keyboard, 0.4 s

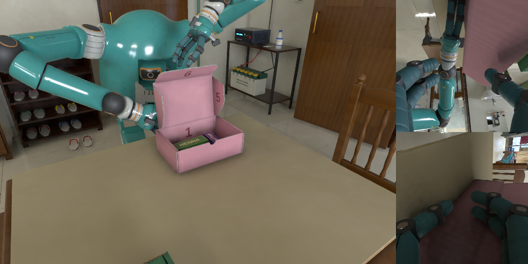R -72 415 833, 82 50 27, 47 -87 16, 23, tips 0 -21 145, 12 20 146, -12 20 147. L -46 186 849, -49 78 -38, 50 -11 -86, 60, tips 0 39 146, 12 -38 146, -12 -38 147. Base. Camera 475, 0 46 89, 100 0 0

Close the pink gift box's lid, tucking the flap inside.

R> d1 f1 s5 L> d15 f19 s28 l1
